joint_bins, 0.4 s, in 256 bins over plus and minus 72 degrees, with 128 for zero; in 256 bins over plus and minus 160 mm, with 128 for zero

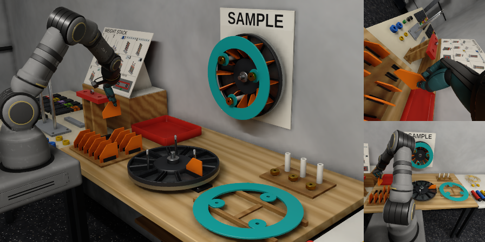R joints 13 33 42 101 7 22 -68, 505 241 968, 23 -6 -97, 26 97 0, 1, tips 13 32 105, 18 44 106, 3 47 105. Torso joints 576. Base. Camera -351 -1185 1430, 61 73 -31, 76 -65 -4

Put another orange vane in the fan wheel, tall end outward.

148 106 131 150 142 120 135 0 128 128 128 128 128 128 128 128 128 128 128 128 128
